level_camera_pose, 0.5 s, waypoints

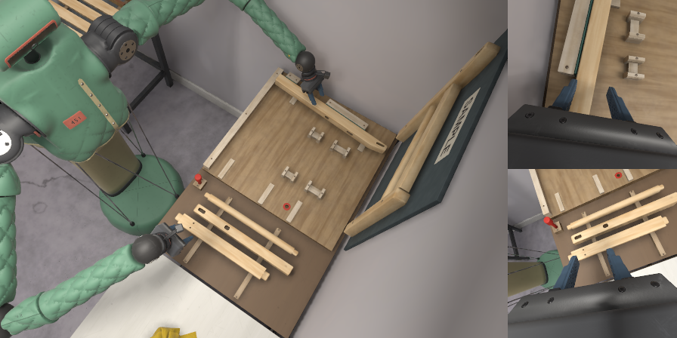R -203 1248 243, 37 84 40, 73 0 -68, 52. L 361 1401 925, 43 84 -34, -63 0 -78, 55. Base. Camera 1525, 4 93 37, 100 -4 0
R449812311537584540573500432052 L590850481543584466437500422055 B500500500

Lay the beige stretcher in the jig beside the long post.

L568846440542585468439500420048
